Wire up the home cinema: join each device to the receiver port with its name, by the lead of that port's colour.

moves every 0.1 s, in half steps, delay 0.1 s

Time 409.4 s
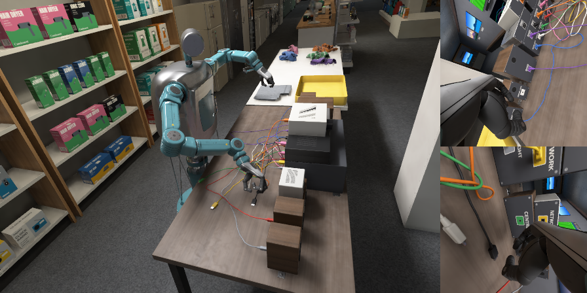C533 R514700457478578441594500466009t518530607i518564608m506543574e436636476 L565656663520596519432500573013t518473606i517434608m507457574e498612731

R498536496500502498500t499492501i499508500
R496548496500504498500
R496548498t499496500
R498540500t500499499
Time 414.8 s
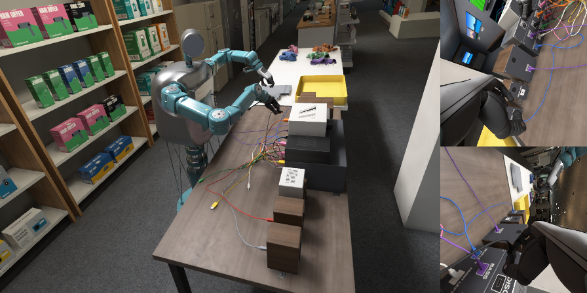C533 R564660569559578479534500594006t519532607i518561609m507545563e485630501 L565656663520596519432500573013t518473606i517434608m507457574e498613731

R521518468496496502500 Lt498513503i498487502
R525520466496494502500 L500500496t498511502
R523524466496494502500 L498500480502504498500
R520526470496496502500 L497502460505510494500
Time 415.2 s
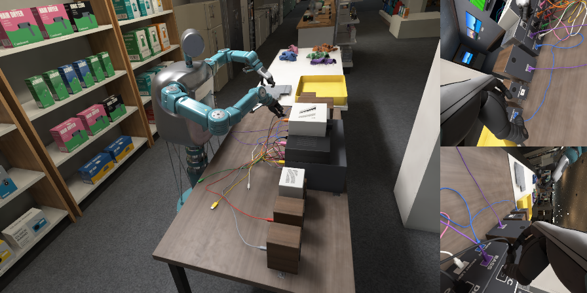C533 R569664563559578478531503595006t519532607i518561609m507545563e485630500 L565656662520596519432500573030t516484609i516422610m507457574e498613731

R516526481496498502500 L495504440509518489500
R515524491496498502500 L494504424513526483500
R516516495 L493504412514534477500
R514506495 L492504406516538473500
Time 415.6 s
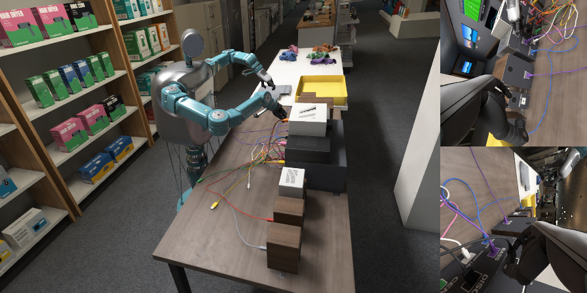C533 R572669559558578478529506596006t519532607i518561609m507545563e485631500 L565656651530593522441500581033t515486608i515420610m507457574e507614726

R512500495 L490504406515542469500e560508453
R510498497 L491504410511544467500e549512456
R508498499 L491504414509544467500e543516456
R506498498 L489506419507542467500
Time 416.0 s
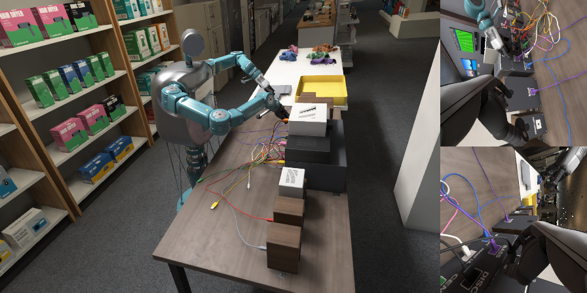C533 R575670558558578478528506596006t519532607i518561609m507545563e486631502 L564657631556581519468500595033t515486608i515420610m507457574e520617716

R508498497504500498500 L493506418503544466500
R506496500508500495500t500527480i506472477 L493506416501544466500
R504500500502500498500 L491506414499542464500
R504504502494500500500 L491506410495542464500
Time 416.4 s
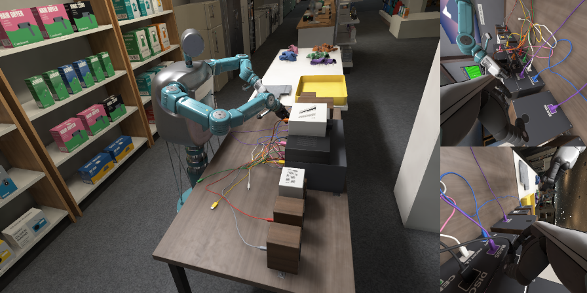C533 R576670558559578480529503596006t519532607i518561609m507545563e486632502 L563657612578563500500500600033t515486608i515420610m507457574e527622708

R504504498490500503500 L492508406493542468500
R502504496490500505500 L494510404492540471500e524530450
R502500494498500502500 L495510412492532477500
R503496492504500498500 L494512424495522484500
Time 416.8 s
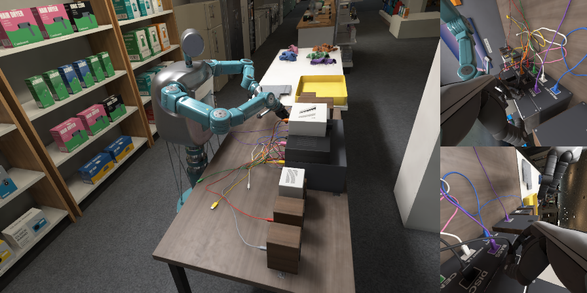C533 R576670558558578476528509596006t518532607i518561609m507545563e487631503 L562658591587542473530500595033t515486608i515420610m507457574e533629698

R503498494504500498500 L495508438495512490500
R506500498 L496506452498504496500
L498504474
R506500498
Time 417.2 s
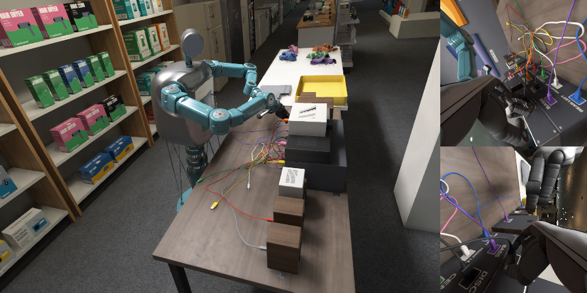C533 R576670558558578478528506596006t518532607i519561609m507545563e486631502 L561659577586534463540500592033t515486608i515420610m507457574e537634688

hold
R506500498
hold
hold
L504502500
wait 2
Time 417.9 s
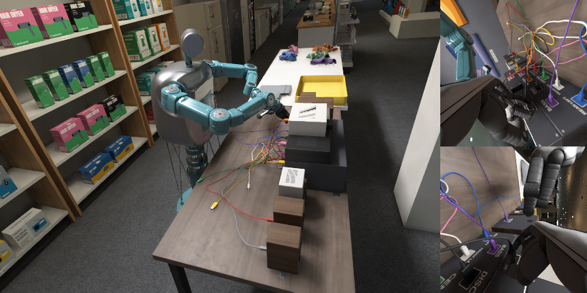C533 R576670558558578478528506596006t518532607i519561609m507545563e486631502 L561660576586534463540500592033t515486608i515420610m507457574e537634687

hold
R506502498
hold
R508504497
hold
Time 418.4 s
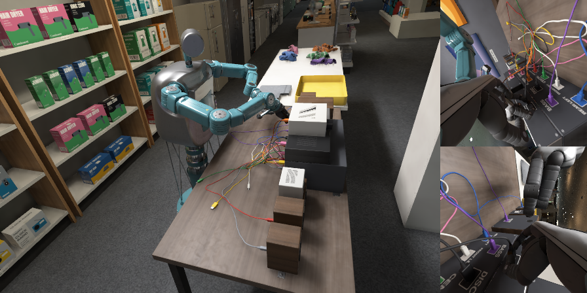C533 R576670558558578478528506596006t518532607i519561609m507545563e486631502 L561660576586534463540500592033t515486608i515420610m507457574e537634687

R510504497
hold
R510504495
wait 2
L503506482t501495498i501505498
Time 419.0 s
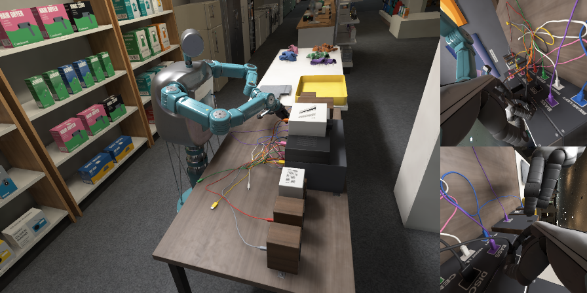C533 R576670558559578478528506596006t518532607i519561609m507545563e486632502 L561660576586534463540500592033t515486608i515420610m507457574e537634687

L501512462
L504516448t501495498i501504498
L508520447t500496499i500503499
L520524454t501496500i501505500
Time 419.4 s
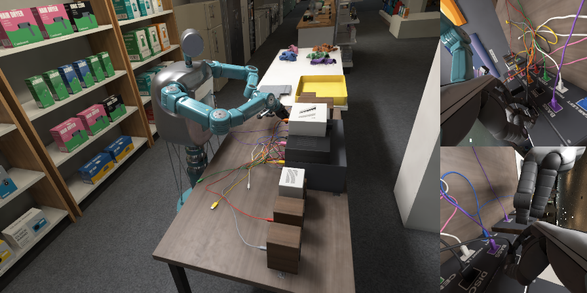C533 R576670558559578478528506596006t518532607i519561609m507545563e486632502 L561661569586534463540500592026t516482607i516425608m507457574e538637680

L529528465i501505500
L534526477i501505500
L531524487t500498500i500505500e501502486
L523518492i500505500
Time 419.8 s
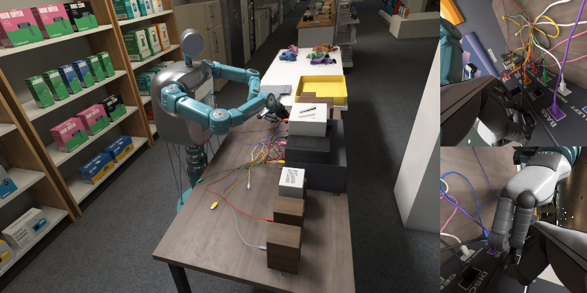C533 R576670558559578478528506596006t518532607i519561609m507545563e486632502 L566667561586534463539500592020t517478607i517430608m507457574e539640672

L518512495t500497500i500505500
L512508497t500496500i500505500
Li501505500
Lt501496500i501505500
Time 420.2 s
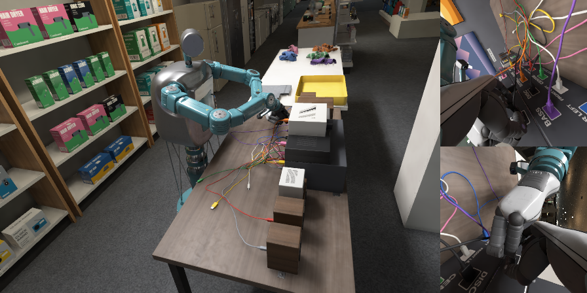C533 R576670558559578478528506596006t518532607i519561609m507545563e486631502 L570669560586534463540500592013t517475607i518436608m507457574e539640671

Lt501496500i501505500
L506502498t500496500i500505500
L510502497t500496500i500505500
L512502497t500496500i500505500
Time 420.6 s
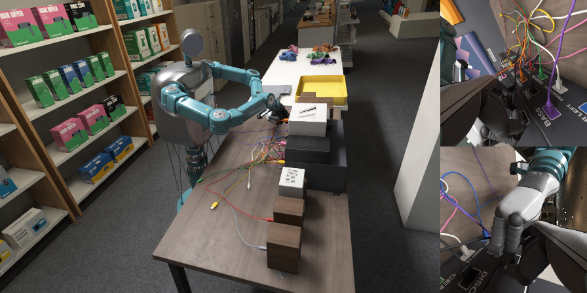C533 R576670558559578478528506596006t518532607i519561609m507545563e486632502 L570669560586534463540500592006t518470607i519442608m507457574e539640671

L512502495t500496500i501505500
R512504495 L514502495t500496500i500501500
L514502497t500496499
R512504495 L514502499t500500499i500501499
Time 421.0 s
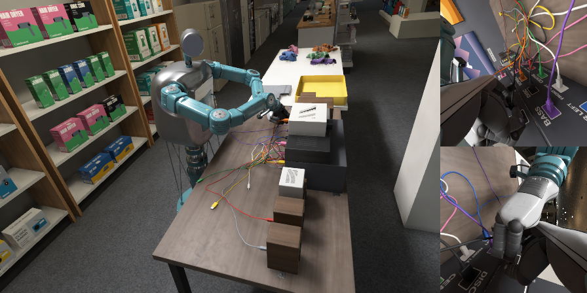C533 R576670558559578478528506596006t518532607i518561609m507545563e487632503 L572670559586534463540500592000t518465607i519446609m507457574e539640670

R511504493 L514502497t501490494i502512493m500500498
R513504493 L516502497t503480487i505521485m500500497
R513504493 L516502497t504473480i506526477m500500497
R512504495 L516502497m500500497
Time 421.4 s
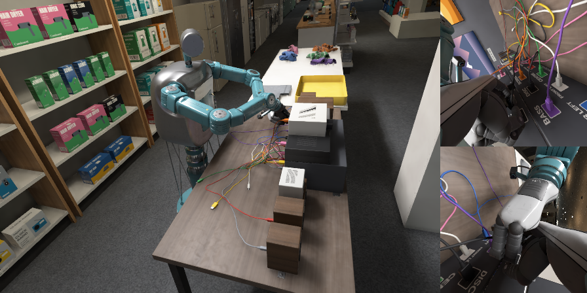C533 R577670558559578478528506596006t518532607i518561609m507545563e487631503 L573670559586534463540500592000t518465606i520446609m507456573e539640669

R510502495 Lt504472479i506527476m500500497
L514500499m500500497
R510504495 Lm500500497
hold
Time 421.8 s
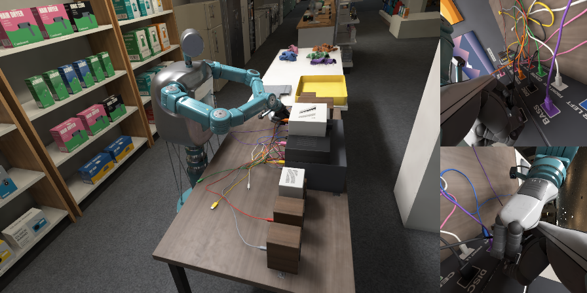C533 R577670557559578478528506596006t518532607i518561609m507545563e487631503 L573670559586534463540500592000t518464606i519446609m507456569e539640669

Lt505472478i507528475m500500497
hold
R506502496 L510500499m500500497
R502502498 L506500500
R500502498 L502500502
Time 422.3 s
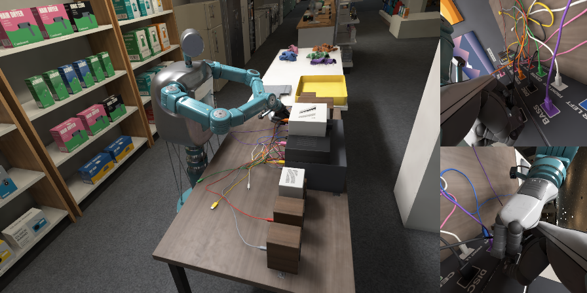C533 R577670557559578478528506596006t518532607i518561609m507545563e487631503 L573670559586534463540500592000t518464607i519446609m507456565e539640669

R496502500 L500500502i507528474m500499499
L500500502
Lt504474481i506526478m500499499
Lt504476483i506525480
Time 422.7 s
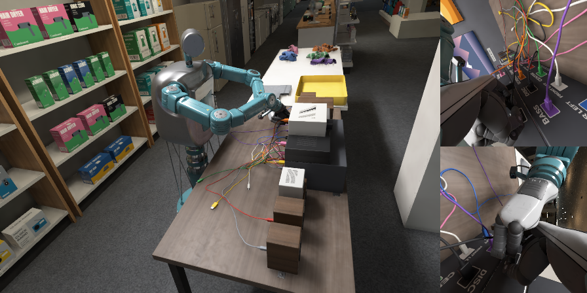C533 R577670557559578478528506596006t518532607i518561609m507545563e487632503 L573670559586534463540500592000t517464607i519446610m507455563e539640669

Lt504473480i506527476
Rt501522486i505477484 L500500502t505472479i507527475
Rt500508496i502491496 L500498502t503478486i505520482m500500502
R496500500t500499500i500501500 L498498502t501492494i501505493m500501506
Lt500504499i499492498m499501511
Rt500498500i499502500 Lt500507499i499490498
Rt500497500i500502500 Lt500508501i499490500
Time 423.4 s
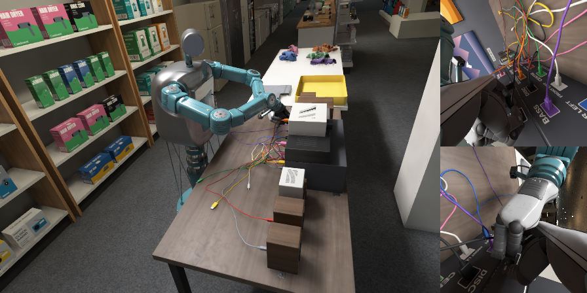C533 R577670557559578478528506596008t518531608i518563609m507545563e487631503 L573670559586534463539500592000t517464605i518442607m506457571e539640670

R496500500t500494501i500506499m500500502 L500498500t500507501i499496500m500500502
R490490503t499492500i499508498m500499506 L492490505t500505501
R482478505t499496499m500498507 L485478507t500504501i500501500
R473464510t499499498i499504498m500499507e493478485 L477464510
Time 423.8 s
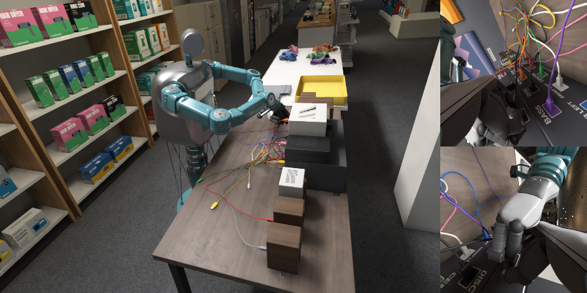C533 R576669558558578477529507596018t518524608i517570608m507544567e486631502 L571668560586534463539500592010t518471606i518436608m506457574e539640670

R467454509502502500500i500501499m500500505 L471458516
R463442489502508500500i500500499 L490468545
R461430465500514500500i500499500m500501502 L512482577t499499500
R453432442500522500500i500498500 L520490597500496504500t500498500
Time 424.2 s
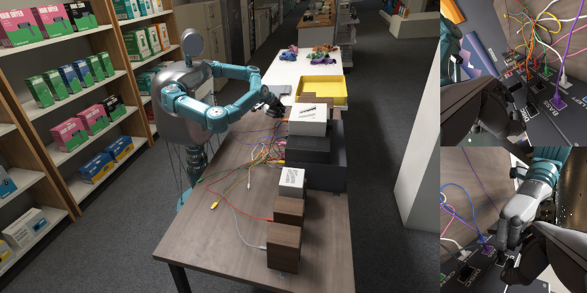C533 R568658557558578475532506594019t517524606i517572607m507543573e484626498 L568661567586534463539500592012t518473607i518436608m506457574e540635675

R444440426500528500500i500497501 L518490603503490508500t500497499
R435462413502534500500 L514488603505480516500e478456578
R428486406502538500500 L511490605508470523500
R428504404502540500500 L506492604509462531500
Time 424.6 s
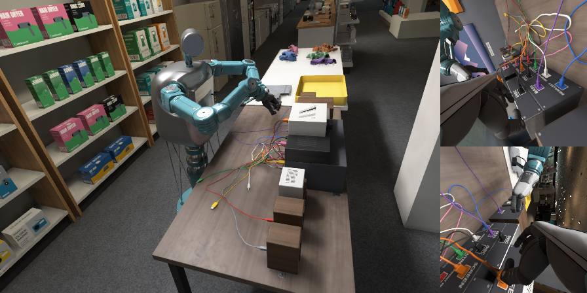C533 R556647540551578464552505585018t517524606i517570608m507544574e473621487 L572659589587542473530501596009t518470606i518436608m506457574e535628694

R428514406500542500500e416498457 L500492600507458536500
R428520406500544500500e419498464 L498492595505456536500
R428522406500546498500e417500471 L497494591503454536500
R430524407500546498500 L497496587499454536500
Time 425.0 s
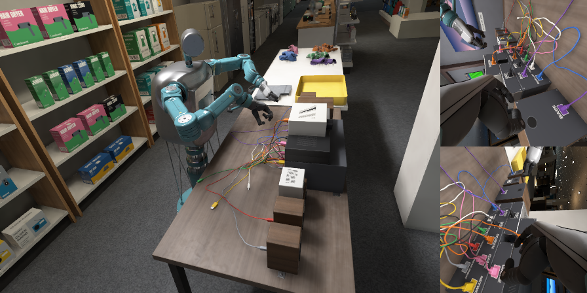C533 R539650519539578451576503565018t517524606i517569608m507544574e455621477 L571658612577564500499501600009t518470606i518436608m506457574e529621706

R430526407500546500500 L497494585497456536500
R433542413500546500500 L495496587493456535500
R439558419500546498500 L495494589491456533500
R446576430500544498500 L496494593489456533500
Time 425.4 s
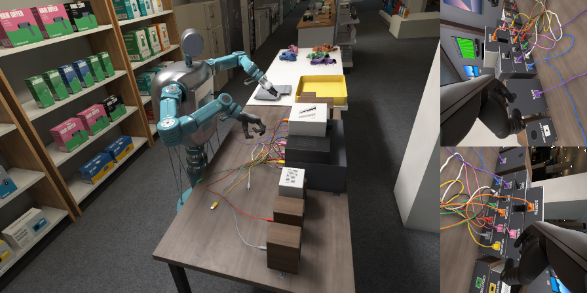C533 R524658499521578441594502535018t517524606i517569608m507544574e438622473 L569658631555582519467501594009t518470606i518436608m506457574e522617714

R455590441500542500500 L496494597485456533500
R466602455500540500500 L496494603484460529500
R475610466500536498500 L496494601484464523500
R480612474500530498500e515540509 L497494583487474517500
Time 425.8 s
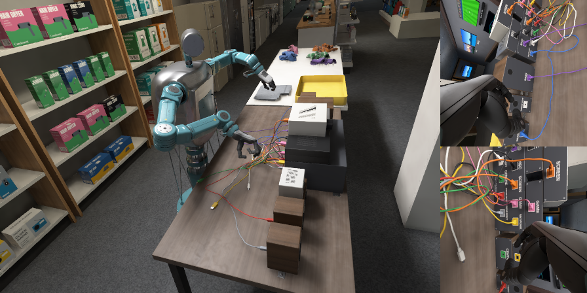C533 R515678487503578437600501505018t517524606i517569608m507544574e431627473 L566657652529593521440500580009t518470606i518436608m506457574e509614725

R482604475500526498500e515536509 L497496558493484511500
R486582481500518500500 L498498530496492504500
R491558489500512500500
R496532494
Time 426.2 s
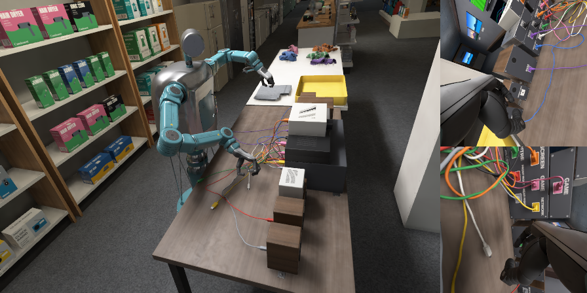C533 R511698482493578437599500488018t517524606i517569608m507544574e433635475 L565656663520596518431501573009t518470606i518436608m506457574e498613731

hold
R500500500 L500500500
hold
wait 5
R500518500500498500500i500498500
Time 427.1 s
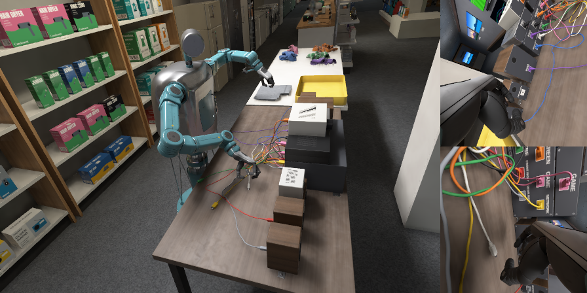C533 R511700482492578438599500487018t517524606i517569608m507544574e434637476 L565656663520596518431500573009t518470606i518436608m506457574e498613731

R500536498500496500500t500506498i501493497m500500498
R500548500t500501499i500498499m499500500
R502546500500498500500t501507498i501494498m500500498
R500540500t500499501i499503501m500500501
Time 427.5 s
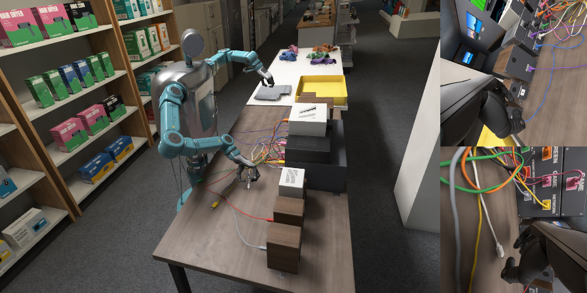C533 R511707481493578437599500489012t517527605i518565606m506544573e434639476 L565656663520596518431500573009t518470606i518436608m506457574e498613731

R498528500500498500500
R500516500i499504502
Rm500500501
hold
